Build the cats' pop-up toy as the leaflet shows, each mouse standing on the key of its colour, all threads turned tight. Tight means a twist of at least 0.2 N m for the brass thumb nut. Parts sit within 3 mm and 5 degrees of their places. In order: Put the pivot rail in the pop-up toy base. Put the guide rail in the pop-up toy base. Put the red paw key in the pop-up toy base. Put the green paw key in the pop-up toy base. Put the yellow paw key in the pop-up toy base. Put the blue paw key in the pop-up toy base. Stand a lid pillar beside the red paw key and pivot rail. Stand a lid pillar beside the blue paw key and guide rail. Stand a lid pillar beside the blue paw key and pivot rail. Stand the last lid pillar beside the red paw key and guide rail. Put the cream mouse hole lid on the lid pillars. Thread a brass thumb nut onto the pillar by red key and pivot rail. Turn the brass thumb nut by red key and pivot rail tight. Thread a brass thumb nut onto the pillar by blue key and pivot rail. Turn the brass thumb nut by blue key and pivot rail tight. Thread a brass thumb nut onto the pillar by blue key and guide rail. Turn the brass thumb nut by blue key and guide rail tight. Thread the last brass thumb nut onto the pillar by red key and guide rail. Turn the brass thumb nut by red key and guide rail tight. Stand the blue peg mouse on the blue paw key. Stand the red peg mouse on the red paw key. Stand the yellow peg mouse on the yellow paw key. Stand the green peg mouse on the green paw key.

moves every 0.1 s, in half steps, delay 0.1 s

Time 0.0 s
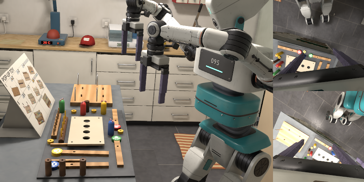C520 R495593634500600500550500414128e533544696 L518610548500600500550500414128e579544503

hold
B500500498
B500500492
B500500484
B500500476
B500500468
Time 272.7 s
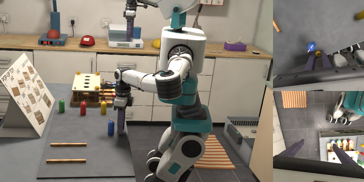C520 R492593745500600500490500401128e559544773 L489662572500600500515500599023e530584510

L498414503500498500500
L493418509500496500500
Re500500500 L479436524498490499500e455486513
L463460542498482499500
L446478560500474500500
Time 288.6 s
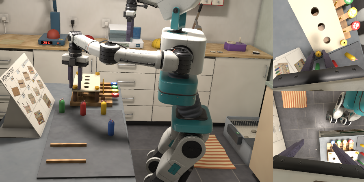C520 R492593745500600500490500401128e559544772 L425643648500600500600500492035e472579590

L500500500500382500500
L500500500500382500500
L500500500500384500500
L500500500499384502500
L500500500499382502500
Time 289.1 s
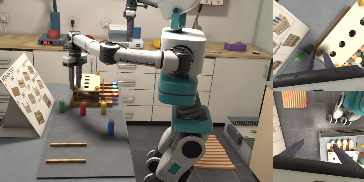C520 R492593745500600500490500401128e559544772 L425643648501600500550500586035e472579590

L500500500500382500500
L500500500500384500500
L500500500500384500500
L500500500500382500500
L500500500499382502500
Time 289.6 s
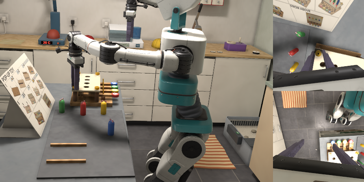C520 R492593745500600500490500401128e559544772 L425643648500600500444500583035e472579590

L500500500499384502500
L500500500500384500500
L500500500500382500500
L500500500500402500500
L500500500500448500500
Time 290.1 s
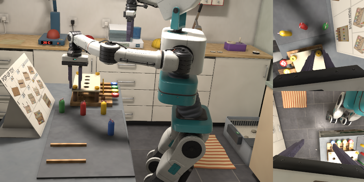C520 R492593745500600500490500401128e559544772 L425643648500600500401500485035e472579590

hold
hold
L502500501500500500465
hold
L500500500
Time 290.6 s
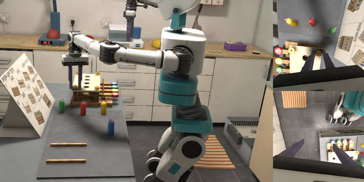C520 R492593745500600500490500401128e559544772 L425643648500600500407500463035e472578590

hold
hold
hold
L502500501500504500500
L502500501500540500500
L502500501500588500500
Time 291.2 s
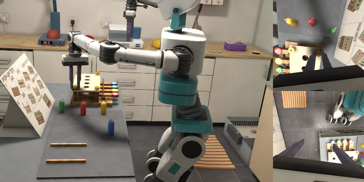C520 R492593745500600500490500401128e559544772 L425643648500600500407500464024e472578590

L503500500500612500500
L503500500500616500500
L500500500500616500500
L500500500498618499500
L500500500500618500500
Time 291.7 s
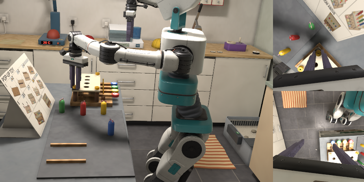C520 R492593745500600500490500401128e559544772 L425643648500600500418500558023e472579589

L500500500500616500500
L500500500500616500500
L499500502500618500500
L499500502500618500500
L499500502500616500500
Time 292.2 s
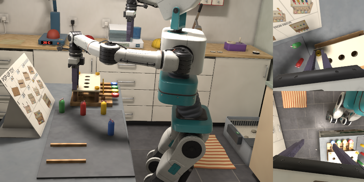C520 R492593745500600500490500401128e559544772 L425643648500600500517500599023e472579589

L499500502500616500500
L499500504500618500500
L499500504500618500500
L499500504500618500500
L501500506501618498500
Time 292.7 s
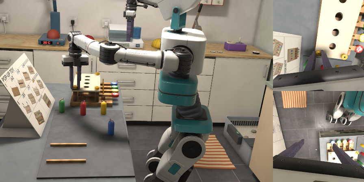C520 R492593745500600500490500401128e559544772 L425643648500600500596500528023e472579589

L502500504501618498500
L502500504501616498500
L502500504501616498500
L504500505501618498500
L505500504500618500500
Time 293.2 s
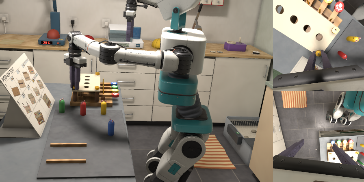C520 R492593745500600500490500401128e559544772 L425643648500600500567500426023e472579590

L505500504500618500500
L505500504500618497500
L504500501500618497500
L504500501498614499500
L504500501498576499500
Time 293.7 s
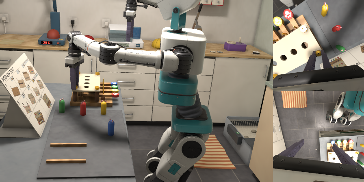C520 R492593745500600500490500401128e559544772 L425643648500600500462500407023e472579590

L504500501500530500500
hold
hold
L500500500500500500500
hold
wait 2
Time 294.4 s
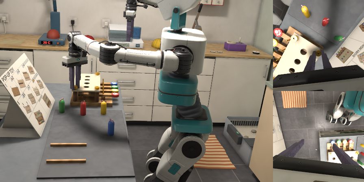C520 R492593745500600500490500401128e559544772 L425643648500600500433500426023e472579590

L500500500500500500512
hold
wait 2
L500500500500498500500
L503500500498468499500
L503500500498420499500
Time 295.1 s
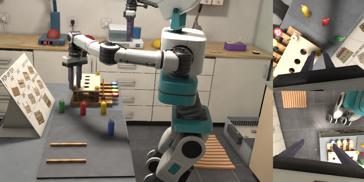C520 R492593745500600500490500401128e559544772 L425643648500600500436500424035e472579590

L503500500500392500500
L501500498500384500500
L501500498500382500500
L500500500500382500500
L500500500500384500500
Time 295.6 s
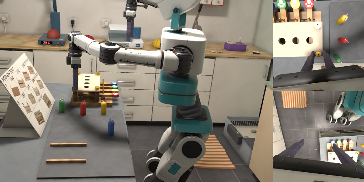C520 R492593745500600500490500401128e559544772 L425643648500600500533500406035e472579590

L500500500500384500500
L500500500500382500500
L500500500500382500500
L502500501499384502500
L502500501499384502500
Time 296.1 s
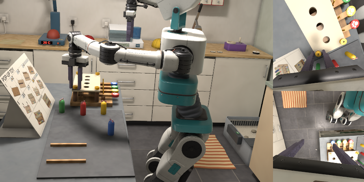C520 R492593745500600500490500401128e559544772 L425643648501600500599499489035e472579590

L500500500500382500500
L500500500502382501500
L500500500500384500500
L500500500500384500500
L500500500500382500500
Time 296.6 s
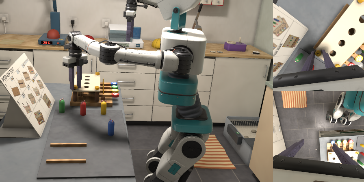C520 R492593745500600500490500401128e559544772 L425643648501600500554500584035e472579590

L500500500499382502500
L500500500499384502500
L499500502500384500500
L498500499500382500500
L500500500500382500500
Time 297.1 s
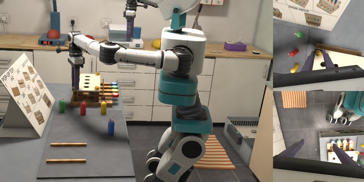C520 R492593745500600500490500401128e559544772 L425643648500600500447500585035e472579590

L500500500500384500500
L500500500500384500500
L500500500500382500500
L500500500500382500500
L500500500500414500500
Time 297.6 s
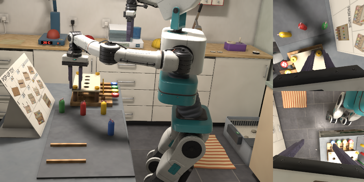C520 R492593745500600500490500401128e559544772 L425643648500600500401500489035e472579589

L500500500500462500500
hold
hold
L501500498498502499465
hold
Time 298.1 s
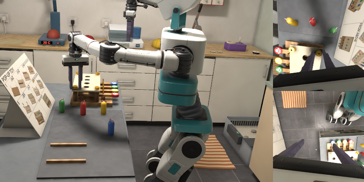C520 R492593745500600500490500401128e559544772 L425643648500600500407500462035e472579589

L500500500500500500500
hold
hold
hold
L502500501500512500500
L502500501500552500500
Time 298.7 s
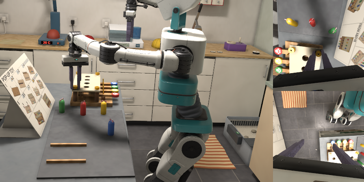C520 R492593745500600500490500401128e559544772 L425643648500600500407500462025e472579590

L502500501501590498500
L502500501501606498500
L502500501500610500500
L502500501500610500500
L503500500501608498500
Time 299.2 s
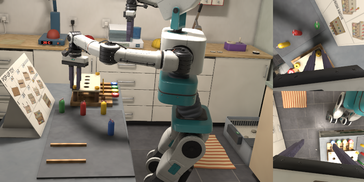C520 R492593745500600500490500401128e559544772 L425643648500600500408500539025e472579590

L503500500501608498500
L503500500500610500500
L503500500500610500500
L503500500500610497500
L501500498500608497500
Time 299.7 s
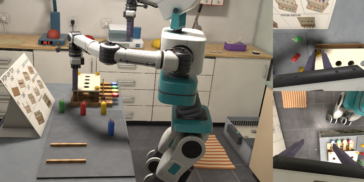C520 R492593745500600500490500401128e559544772 L425643648500600500487500599025e472579589

L501500498500608500500
L501500498500610500500
L500500500500610500500
L500500500500608500500
L500500500500608500500
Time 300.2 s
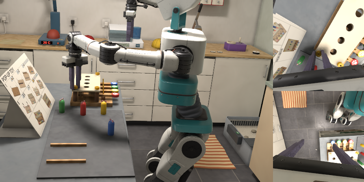C520 R492593745500600500490500401128e559544772 L425643648500600500579500561025e472579590

L500500500498610499500
L500500500498610499500
L500500500500608500500
L500500500501608498500
L499500502501608498500
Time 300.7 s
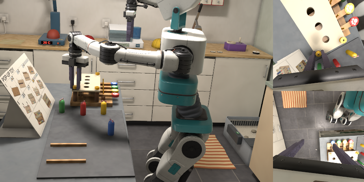C520 R492593745500600500490500401128e559544772 L425643648500600499593500462025e472579590

L499500502500610500500
L499500502500610500500
L500500503500608500500
L500500503500608500500
L500500503500610500500
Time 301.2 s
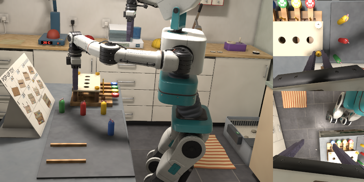C520 R492593745500600500490500401128e559544772 L425643648500600500514500401025e472579590

L500500503500610500500
L500500503500598500500
L500500503500558500500
L500500503500520500500
hold
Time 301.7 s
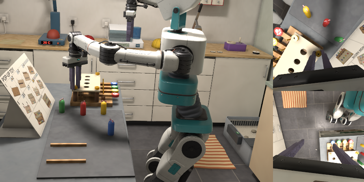C520 R492593745500600500490500401128e559544772 L425643648500600500433500426025e472579590

hold
L500500503500498500510
hold
hold
L500500503500500500500
L500500500500488500500
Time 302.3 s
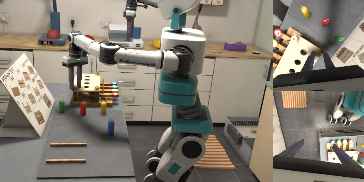C520 R492593745500600500490500401128e559544772 L425643648500600500432500427034e472579590

L501500498500446500500
L500500500500404500500
L500500500500388500500
L502500501500386500500
L502500501500384500500
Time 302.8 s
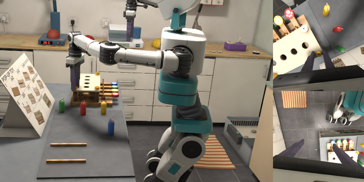C520 R492593745500600500490500401128e559544772 L425644648500600500486500401035e472579590

L500500500500384500500
L499500502500386500500
L499500502500386500500
L500500500500384500500
L498500499500384500500
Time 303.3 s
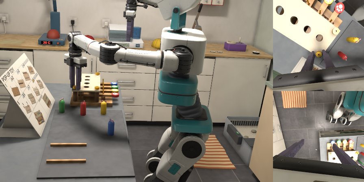C520 R492593745500600500490500401128e559544772 L425644649500600500582499443035e472579591

L498500499500384500500
L500500500500386500500
L500500500499386502500
L500502500499384502500
L500500500500384500500
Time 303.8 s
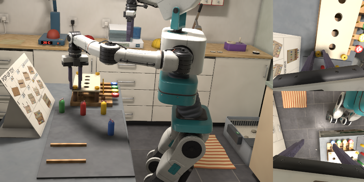C520 R492593745500600500490500401128e559544772 L425644648501600500588500548035e472579591

L500500500500386500500
L500500500500386500500
L500500500499384502500
L500500500499384502500
L500500500500386500500
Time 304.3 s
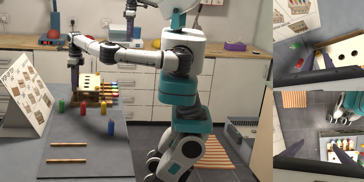C520 R492593745500600500490500401128e559544772 L425644648501600500497500600035e472579590

L500500500500386500500
L500500500500396500500
L500500500500438500500
L500500500500480500500
hold
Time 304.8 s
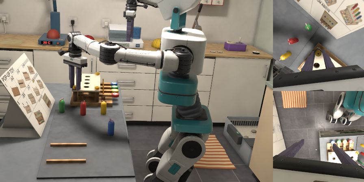C520 R492593745500600500490500401128e559544772 L425644648500600500418500558035e472579590

hold
L500500500500500500465
hold
hold
hold
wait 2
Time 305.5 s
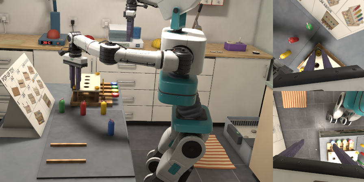C520 R492593745500600500490500401128e559544772 L425644648501600500418500557025e472579590

L500500500500508500500
L500500500500532500500
L500500500500556500500
L500500500500568500500
L500500500500570500500
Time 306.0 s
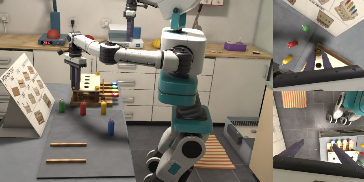C520 R492593745500600500490500401128e559544772 L425644648501600500433500574025e472579590

L499500502500568500500
L499500502500568500500
L499500502500570500500
L499500502500564500500
L499500502500546500500
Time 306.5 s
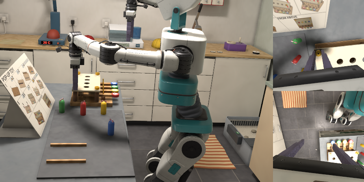C520 R492593745500600500490500401128e559544772 L425644648500600500493500600025e472579590

L499500502500532500500
L499500502500524500500
L499500502500522500500
L499500502500522500500
L499500502500522500500
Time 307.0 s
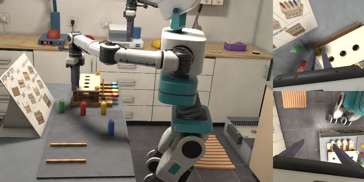C520 R492593745500600500490500401128e559544772 L425644648500600499526500597025e472579590

L498500503500522500500
L499500504500522500500
L499500504502522501500
L500500503502522501500
L500500503502524501500
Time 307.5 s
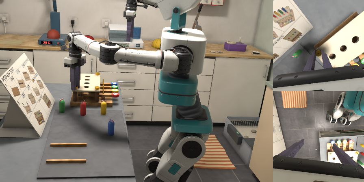C520 R492593745500600500490500401128e559544772 L425644648500600499546500589025e472579590

L500500503501528498500
L500500503501544498500
L500500503500560500500
L500500503500566500500
L500500503501568498500
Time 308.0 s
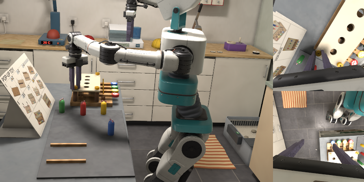C520 R492593745500600500490500401128e559544772 L425644648500600499575500566025e472579590

L500500503501570498500
L500500503500570500500
L500500503501570498500
L500500503501564498500
L502500504500546500500
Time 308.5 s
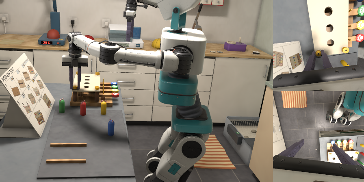C520 R492593745500600500490500401128e559544772 L425644648500600499600500505025e472579590

L502500504500530500500
L502500504501524498500
L502500504503524500500
L502500504503524500500
L502500504501528498500
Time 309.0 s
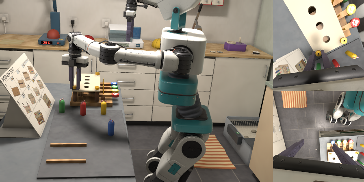C520 R492593745500600500490500401128e559544772 L425644648500600499596500473025e472579590

L502500504500544500500
L502500501500556500500
L500500500500546500500
L498500499500530500500
L500500500500524500500
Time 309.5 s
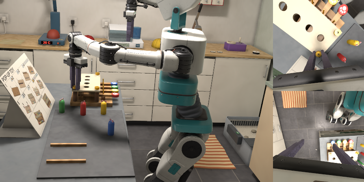C520 R492593745500600500490500401128e559544772 L425644648500600500579500438024e472579590

L500500500500522500500
L500500500500524500500
L498500499500524500500
L498500499500524500500
L500500500500498500500
